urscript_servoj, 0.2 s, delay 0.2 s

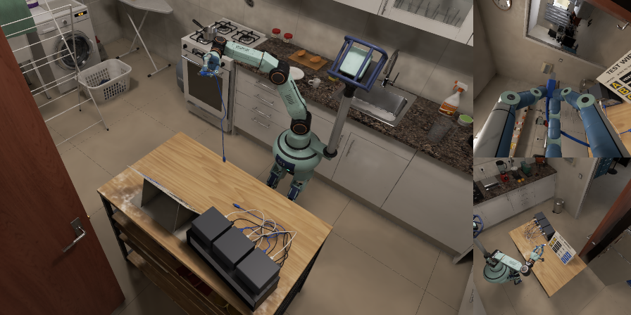R joints 64 20 57 93 91 109, 471 -323 691, 88 46 -5, -12 12 -99, 6, tips 0 -17 146, 7 5 145, -3 7 142. Torso joints 291. Base. Camera 1480 641 1574, -56 -41 -72, -64 77 6
servoj([1.1128, 0.3431, 0.9983, 1.6316, 1.5836, 1.9103])
rq_move(243)
set_thumb([0.000, -0.017, 0.146])
set_index([0.007, 0.005, 0.145])
set_middle([-0.003, 0.007, 0.142])
set_torso([0.291])
set_base([0.000, 0.000, 0.0000])

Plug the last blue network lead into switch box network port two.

servoj([1.1037, 0.3613, 0.9720, 1.6341, 1.5999, 1.9168])
rq_move(255)
set_thumb([0.000, 0.000, 0.137])
set_index([-0.012, -0.006, 0.132])
set_middle([0.006, -0.003, 0.134])
